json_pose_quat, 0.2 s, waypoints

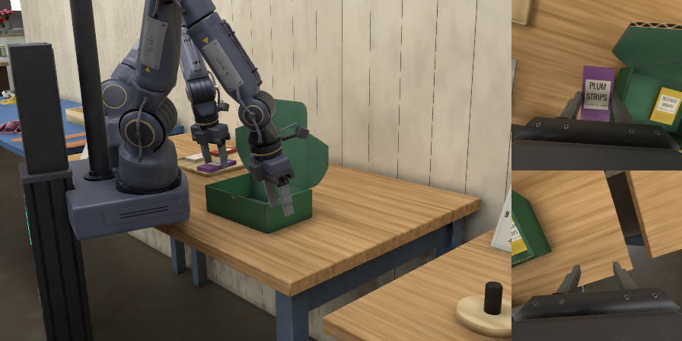R 289 -407 127, 21 0 -98, 1 -100 0, 60. L 314 57 118, 18 9 -98, 44 -90 0, 54. Base. Camera -237 -1451 531, 40 88 -27, 91 -42 -4
{"right": {"position": [0.289, -0.407, 0.127], "rotation": [0.001, 0.994, 0.007, 0.107], "gripper": 0.060}, "left": {"position": [0.314, 0.057, 0.118], "rotation": [0.025, -0.969, -0.226, -0.100], "gripper": 0.054}, "base": [0.000, 0.000, 0.000]}

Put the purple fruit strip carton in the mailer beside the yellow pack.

{"right": {"rotation": [0.000, 0.994, 0.007, 0.107]}, "left": {"position": [0.330, 0.004, 0.117], "rotation": [0.022, -0.976, -0.194, -0.100], "gripper": 0.049}}
